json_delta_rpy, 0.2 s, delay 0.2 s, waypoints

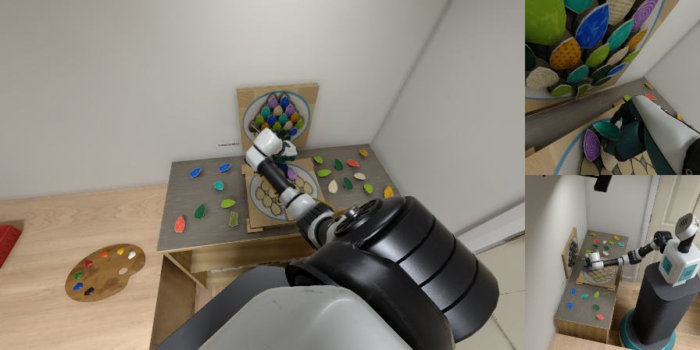R 458 -492 86, 12 -1 -99, -2 -100 0, 16, tips 15 26 124, 15 70 125, 7 44 68, -10 42 61, -21 40 54. Base. Head -40 52. Camera 52 -47 747, 47 -40 -79, -64 -77 0

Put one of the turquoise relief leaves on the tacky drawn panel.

{"arm": {"position": {"x": -0.4, "y": -1.4, "z": -0.3}, "rotation": {"roll": 0.3, "pitch": -0.2, "yaw": 0.5}, "grip": 0.01, "thumb": {"thumb_x": -0.1, "thumb_y": 1.7, "thumb_z": -0.5}, "index": {"index_x": 0.9, "index_y": -2.4, "index_z": -0.6}, "middle": {"middle_x": -0.1, "middle_y": 0.1, "middle_z": 0.6}, "ring": {"ring_x": -0.1, "ring_y": 0.1, "ring_z": 0.2}, "little": {"little_x": 0.6, "little_y": 0.1, "little_z": 0.2}}, "base": {"forward": 15.6, "left": 24.5, "turn_left": 0.0}}
